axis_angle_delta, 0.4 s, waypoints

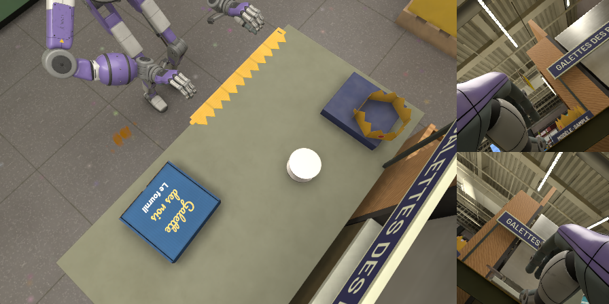R 529 -189 30, 93 1 -37, 37 8 93, 24, tips 15 28 124, 21 66 125, 4 67 126, -13 67 122. L 531 183 30, 93 0 -37, -37 7 -93, 24, tips 15 -28 124, 21 -66 126, 4 -66 125, -12 -67 121. Base. Camera 1002 -527 1018, -21 24 -95, 76 65 0

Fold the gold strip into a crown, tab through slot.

right position: 0.5 0.1 -2.3; rotation: -0.18 -0.98 0.01 17.5; gripper: 2.4; thumb: 0.0 0.0 0.0
left position: 0.5 -0.1 -2.3; rotation: 0.20 -0.98 -0.01 17.1; gripper: 2.4; thumb: 0.0 0.0 0.0
base: 0.0 0.0 0.0
